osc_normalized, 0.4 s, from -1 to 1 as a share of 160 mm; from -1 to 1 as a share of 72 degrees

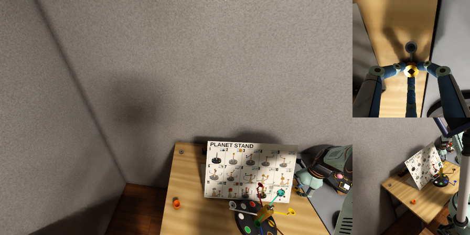R 447 -379 17, -1 1 -100, -49 -87 0, 27, tips 0 -22 145, 19 10 146, -19 11 146. Base. Camera 58 221 733, 79 10 -61, 12 -99 0

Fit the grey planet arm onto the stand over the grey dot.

[-0.011, -0.008, 0.221, 0.000, 0.000, 0.000, 0.83, 0.000, 0.000, 0.000, -0.008, -0.005, -0.008, 0.000, 0.000, 0.000, 0.000, 0.000, 0.000]
